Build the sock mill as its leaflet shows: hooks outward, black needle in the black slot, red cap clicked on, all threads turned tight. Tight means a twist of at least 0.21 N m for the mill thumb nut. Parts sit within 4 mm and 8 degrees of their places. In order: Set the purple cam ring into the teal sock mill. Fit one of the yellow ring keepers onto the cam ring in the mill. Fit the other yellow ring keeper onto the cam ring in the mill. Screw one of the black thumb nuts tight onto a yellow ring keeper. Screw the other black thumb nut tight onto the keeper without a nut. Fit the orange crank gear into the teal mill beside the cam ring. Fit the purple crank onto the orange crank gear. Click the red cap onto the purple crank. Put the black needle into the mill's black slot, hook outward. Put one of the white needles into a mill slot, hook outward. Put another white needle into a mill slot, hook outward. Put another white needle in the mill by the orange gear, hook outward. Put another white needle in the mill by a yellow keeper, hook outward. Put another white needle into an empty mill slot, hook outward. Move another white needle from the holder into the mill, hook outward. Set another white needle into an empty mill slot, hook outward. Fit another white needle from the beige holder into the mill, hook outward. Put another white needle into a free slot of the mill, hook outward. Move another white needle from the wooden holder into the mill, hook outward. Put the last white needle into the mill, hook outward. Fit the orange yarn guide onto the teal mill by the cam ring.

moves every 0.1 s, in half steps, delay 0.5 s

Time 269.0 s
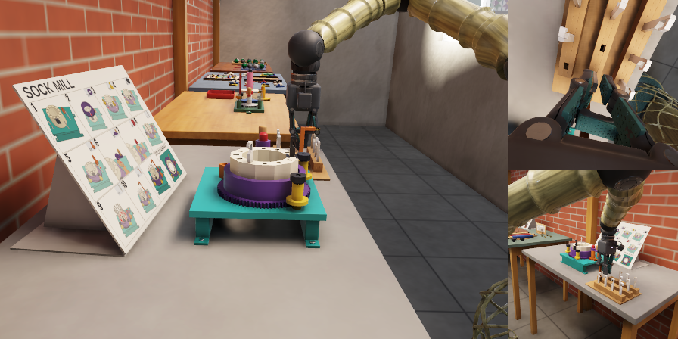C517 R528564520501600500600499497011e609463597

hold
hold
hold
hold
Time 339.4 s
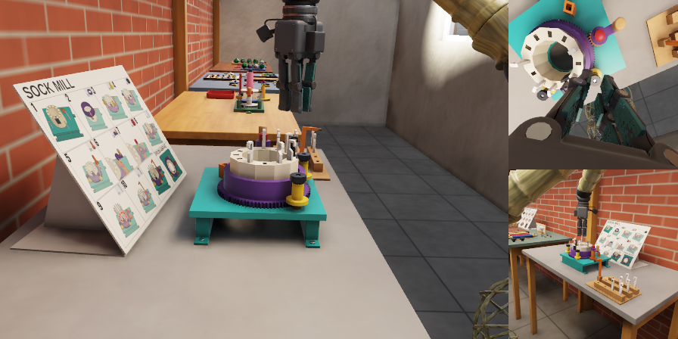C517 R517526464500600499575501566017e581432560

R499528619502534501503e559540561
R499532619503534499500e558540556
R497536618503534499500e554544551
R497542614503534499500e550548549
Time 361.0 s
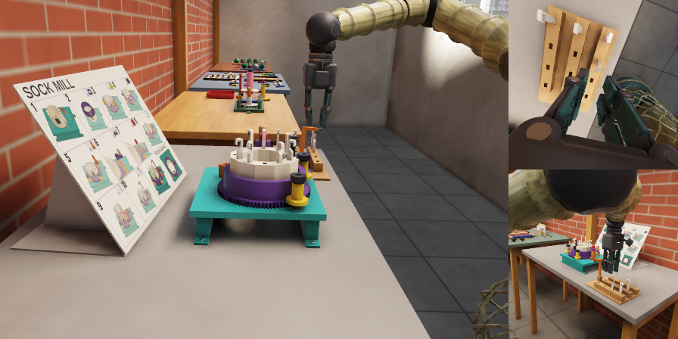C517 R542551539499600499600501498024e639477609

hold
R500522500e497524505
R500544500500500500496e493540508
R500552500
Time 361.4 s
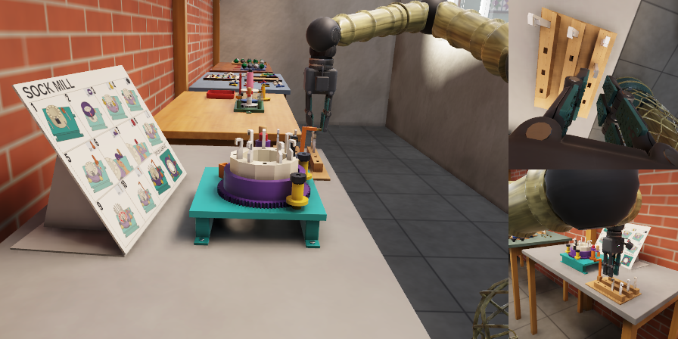C517 R542552540500600500600500497024e639478609

R500540500
R502520497
hold
hold
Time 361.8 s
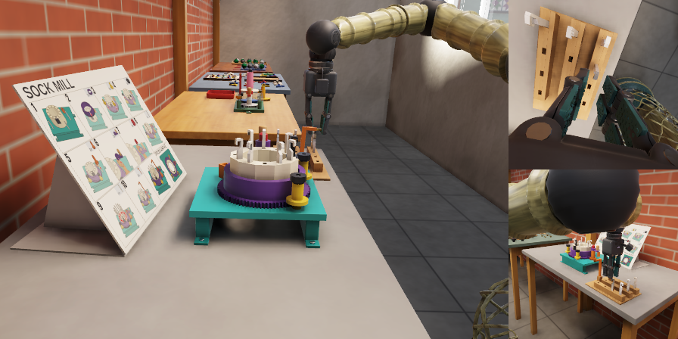C517 R542557540500600500600500497022e638482610

R500500500500502500480
hold
R498498499500500500500
hold
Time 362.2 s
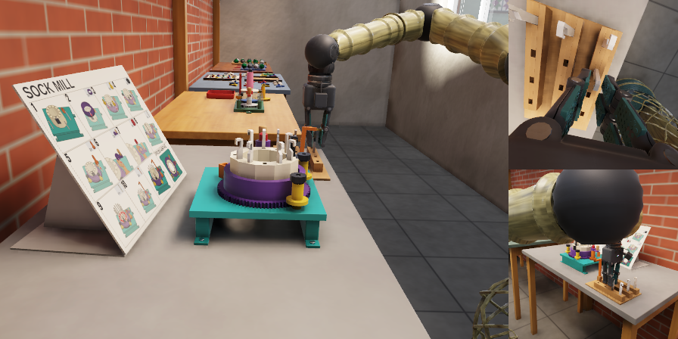C517 R542563540500600500600500497020e637483610

hold
R501500498
hold
hold
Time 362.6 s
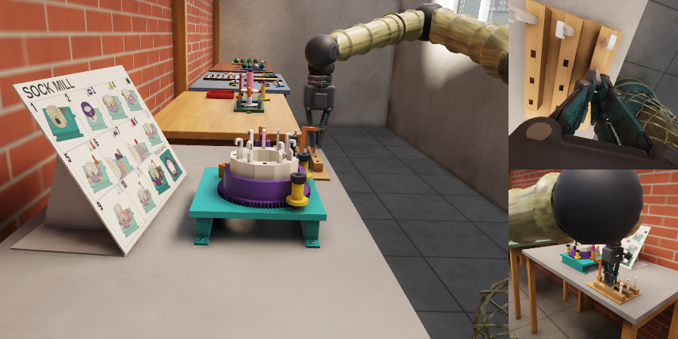C517 R542563540500600500600500496005e637483610

hold
hold
hold
R501498498
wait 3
R499488497
R499476497
R501466498
R499460497
R495438488e497492498
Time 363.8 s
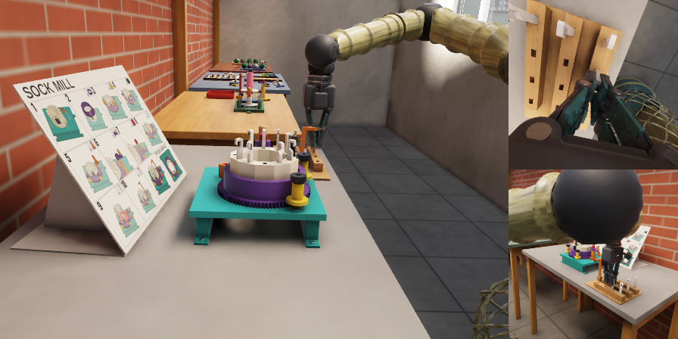C517 R542563540500600500600500497005e637483610

R491416476e485482494
R486408453e467442481
R478410430e448404466
R470420411e434388451
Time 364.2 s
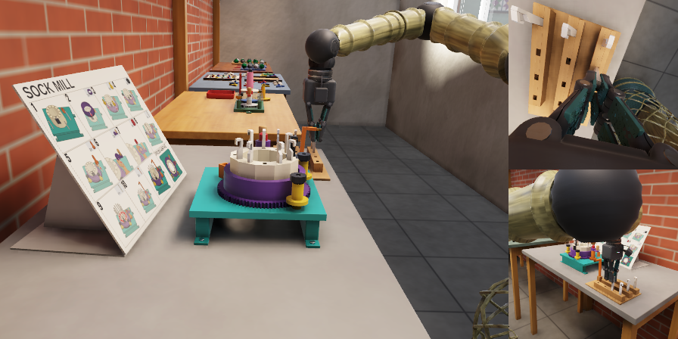C517 R542557540500600500600500497005e638482610

R465430400e429392443
R463440396e424402436
R464450394e421410432
R461458390e421418428
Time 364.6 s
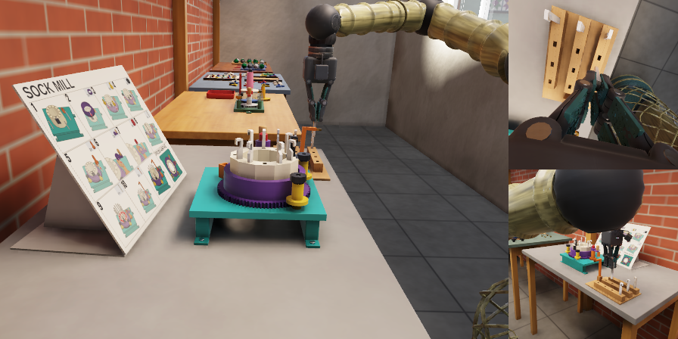C517 R539540533500600500600500497005e631470606

R460462388e421426421
R460468385e423436417
R461474383497498501500e422442414
R461480383e421452412
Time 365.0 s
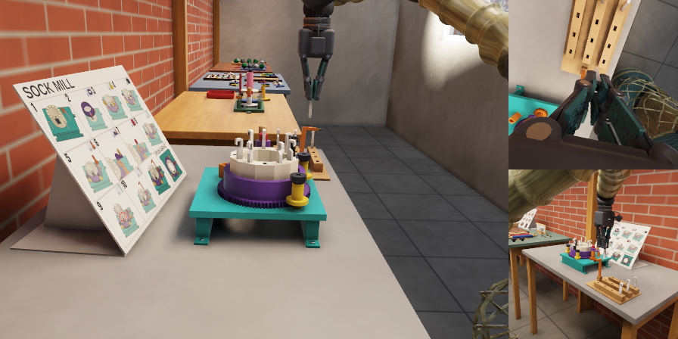C517 R532526512500600501600500497005e615448592

R459484382e423458408
R457490381e425466405
R459494382e428472404
R459502382e427480401
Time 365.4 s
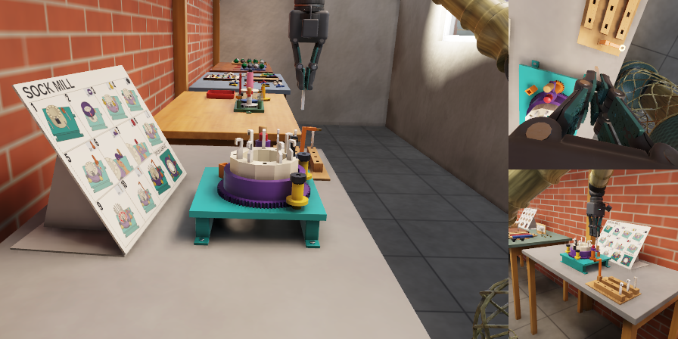C517 R524518488500600501600500497005e598433574

R458508384e430488400
R458520384e430496400
R459530389e436500399
R467544408e448498406
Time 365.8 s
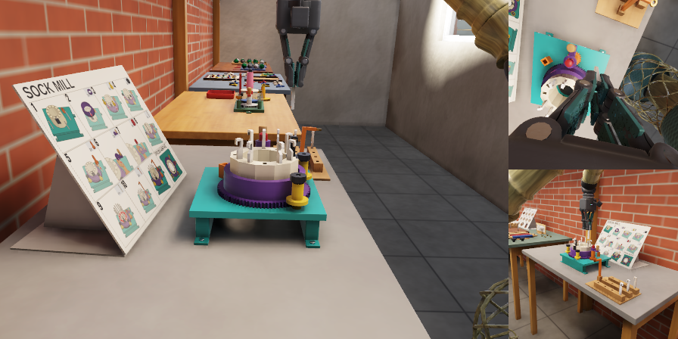C517 R516515462501600500600499498005e582425553

R477554432
R485554462
R491546483
R497528498
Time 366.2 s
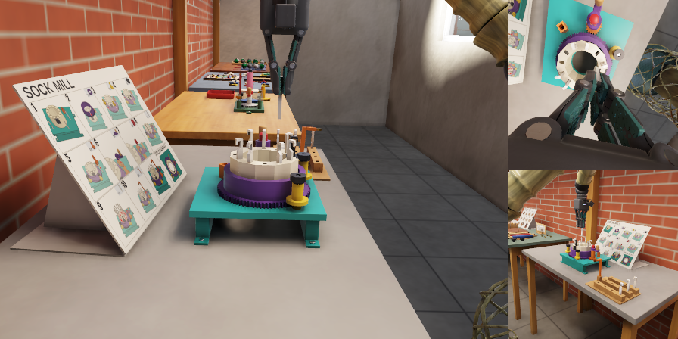C517 R507517438501600500600499498005e567423531

hold
R500500500500498500500
hold
hold
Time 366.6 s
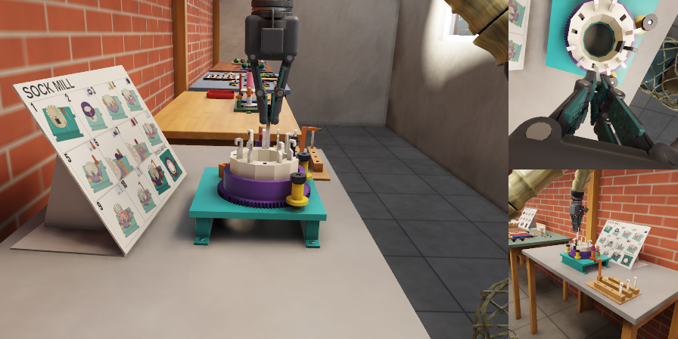C517 R503528425501600500600499498005e560425520

hold
hold
R501500503
hold
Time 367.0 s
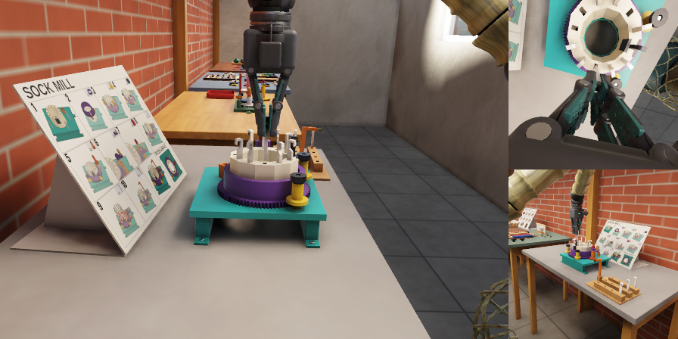C517 R502530425500600499600500499005e559425520

hold
hold
R500504500500502500500
R500508500
R500512500
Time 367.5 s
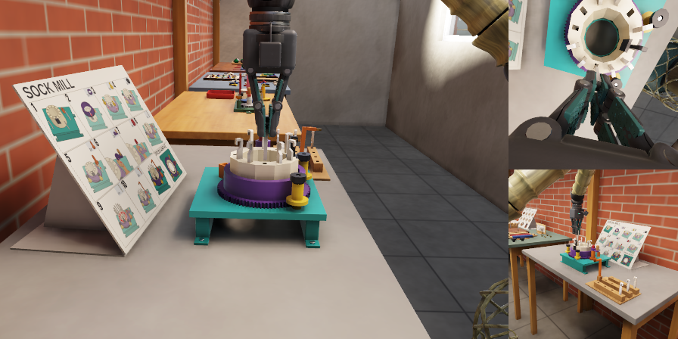C517 R502530425500600499600500499005e560425520

R500514500
R501518498
R501524498
R500530500
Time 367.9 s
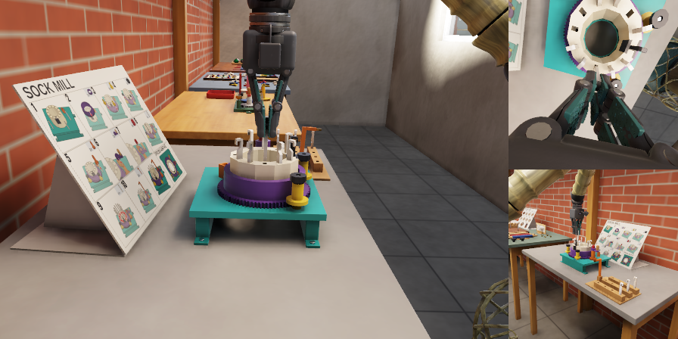C517 R502531425500600499600500498005e559425520

R500532500e488516500
R500530500
R502524501
R503514499
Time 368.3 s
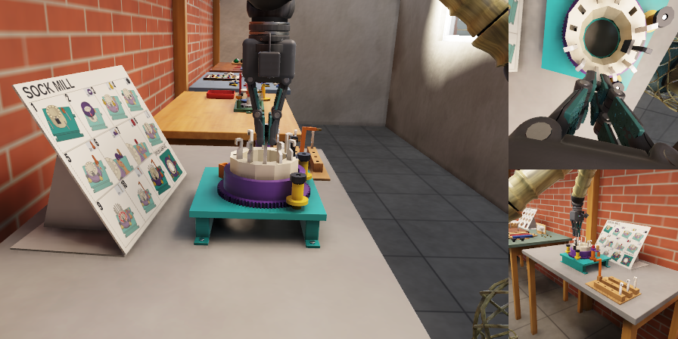C517 R502535425500600499600500498005e558427519

R501504498
hold
hold
R500502500498500499510
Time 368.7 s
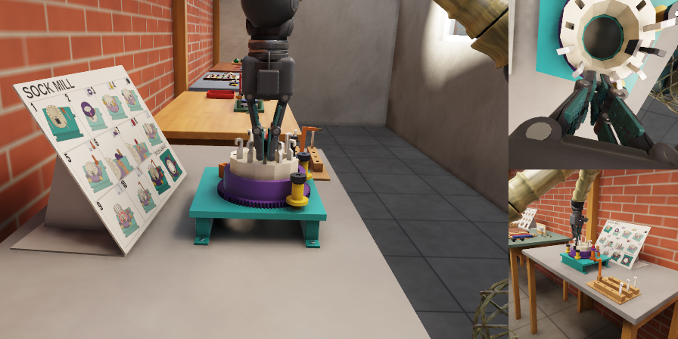C517 R502541425501600499600499498005e556429519

R500502500499500502506
R500500500
R501498498500500500500
R501498498
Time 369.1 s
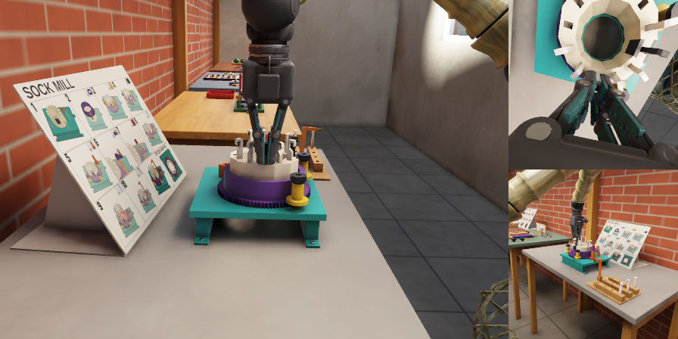C517 R502542425501600500600499498005e556429518

hold
hold
hold
R500486500
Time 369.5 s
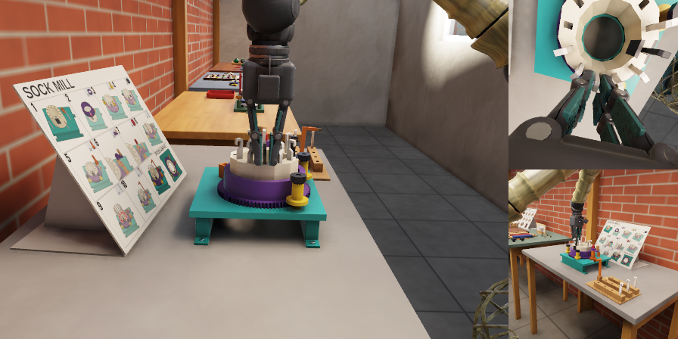C517 R502542425500600499600500498012e556429518

R500472500
R500456500
R501450505e517486514
R504444530e528484536
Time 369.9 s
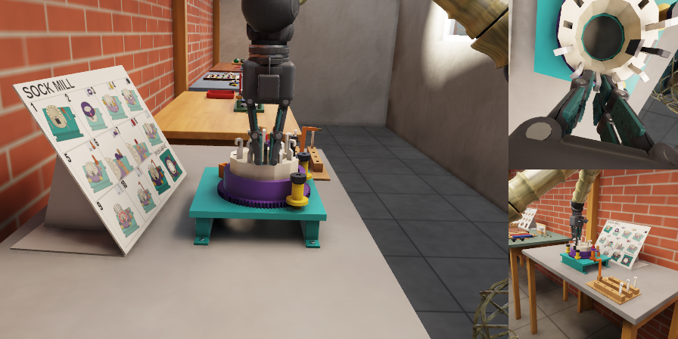C517 R502542425500600499600500498012e556429518

R508444562500500500503e541484562
R513456595e551490584
R514474616500500500504e556500599
R516492626e557510602
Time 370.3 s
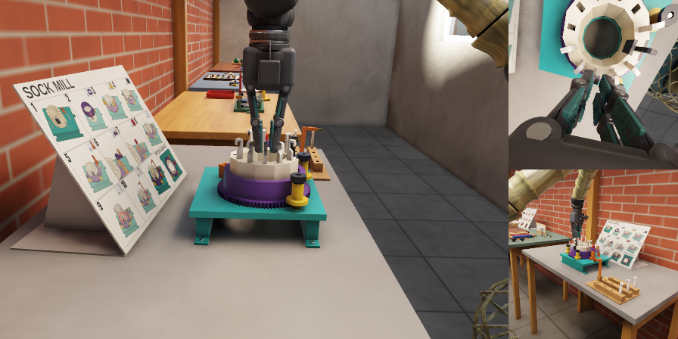C517 R502534425500600499600500498012e559426520

R515500628e558516600
R516504626e558522595
R517508627503502499504e561528595
R516514629e562534593
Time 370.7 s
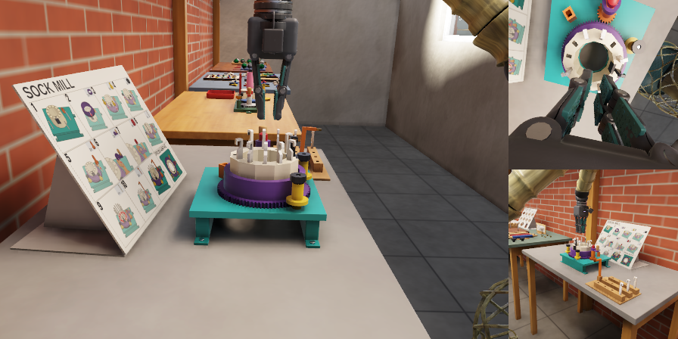C517 R505525444500600499600500498016e569424537

R516516629
R516520626
R517522625501500498503e566546579
R516526626e566554579
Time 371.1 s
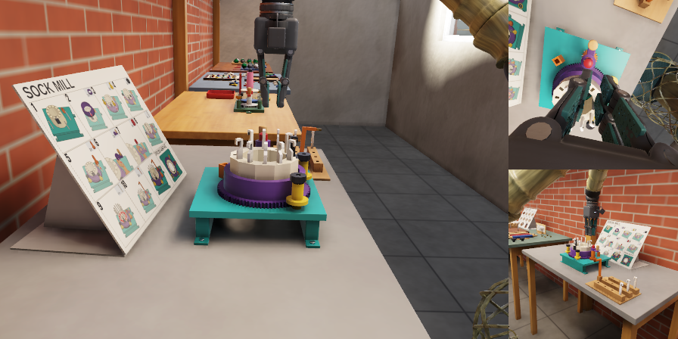C517 R508525471500600499600500497020e582429559

R513528627e565554572
R515532624e564556566
R516536622e564560562
R514540621e562564556
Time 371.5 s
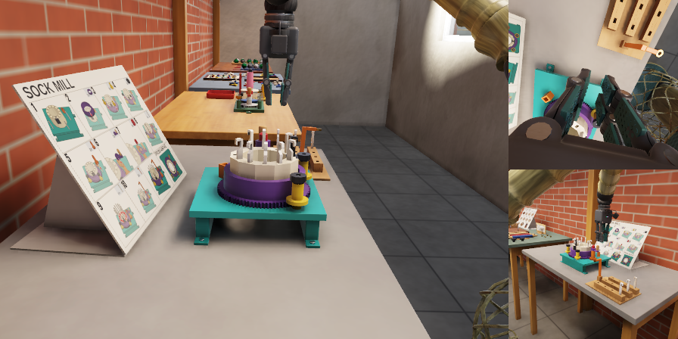C517 R511529499500600499600500497023e597438577

R513546618e558568552
R512552604
R510554584
R506550554504500500500
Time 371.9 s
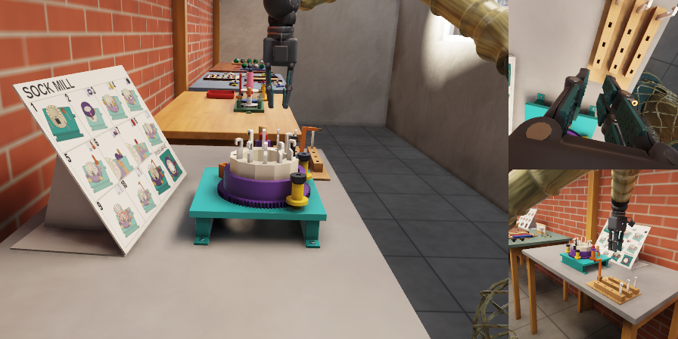C517 R514536525500600498600500497023e611451593

R504542530
R502526513
hold
hold
